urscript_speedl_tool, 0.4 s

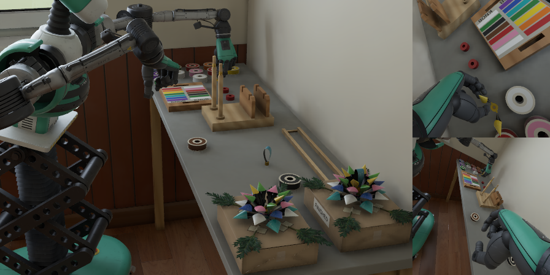R -131 520 1394, -7 99 9, 36 -6 93, 13, tips 17 27 106, 17 66 108, 6 44 74, -10 40 66, -22 39 59. L 51 727 2219, -12 92 37, -27 -39 88, 20, tips 15 -29 124, 24 -65 125, 7 -64 125, -10 -40 66, -21 -39 59. Base. Camera 774, 0 42 91, 100 0 0

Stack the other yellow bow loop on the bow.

speedl(in_tool([0.000, 0.000, 0.000, 0.00, 0.00, 0.00]), a=5) # right
rq_move(221) # right
set_thumb([0.000, 0.000, 0.000]) # right
set_index([0.000, 0.000, 0.000]) # right
set_middle([0.000, 0.000, 0.000]) # right
set_ring([0.000, 0.000, 0.000]) # right
set_little([0.000, 0.000, 0.000]) # right
speedl(in_tool([0.000, -0.002, 0.019, 0.00, -0.01, 0.02]), a=5) # left
rq_move(201) # left
set_thumb([0.000, 0.000, 0.000]) # left
set_index([0.000, 0.000, 0.000]) # left
set_middle([0.000, 0.000, 0.000]) # left
set_ring([0.000, 0.000, 0.000]) # left
set_little([0.000, 0.000, 0.000]) # left
set_base([0.000, 0.000, 0.000])
